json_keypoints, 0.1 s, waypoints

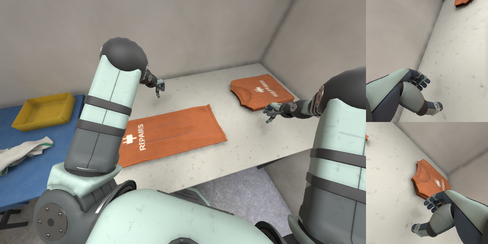R 600 -306 94, 0 0 -100, 100 5 0, 48, tips 12 9 105, 18 70 105, 3 70 105, -11 70 102. L 622 289 97, -1 1 -100, -100 5 1, 48, tips 12 -9 104, 18 -69 105, 3 -69 105, -11 -71 102. Base. Head 15 56. Camera 124 18 607, 54 14 -83, 26 -97 0
{"right": {"points": [600.5, -305.5, 214.4, 566.5, -307.7, 94.5, 634.1, -304.2, 94.4], "thumb": [12.1, 9.4, 104.8], "index": [17.6, 69.6, 105.3], "middle": [3.4, 69.7, 105.4], "ring": [-10.6, 70.1, 102.2]}, "left": {"points": [623.6, 287.9, 217.3, 588.5, 290.9, 97.8, 656.2, 287.4, 97.0], "thumb": [12.3, -8.8, 104.5], "index": [17.9, -69.3, 104.9], "middle": [2.9, -69.2, 105.2], "ring": [-11.0, -70.5, 102.1]}, "base": [0.0, 0.0, 0.000], "head": [0.261, 0.979]}

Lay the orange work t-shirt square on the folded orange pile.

{"right": {"points": [588.0, -285.4, 216.8, 554.0, -290.5, 96.9, 621.3, -281.1, 96.7], "thumb": [12.2, 9.1, 104.8], "index": [17.6, 69.8, 105.3], "middle": [3.4, 68.6, 105.4], "ring": [-10.6, 70.3, 102.2]}, "left": {"points": [616.8, 286.8, 217.6, 581.4, 291.4, 98.1, 649.4, 284.9, 97.2], "thumb": [12.4, -8.6, 104.5], "index": [17.9, -70.2, 104.9], "ring": [-10.9, -70.7, 102.1]}, "base": [0.0, -0.1, 0.000], "head": [0.248, 0.975]}
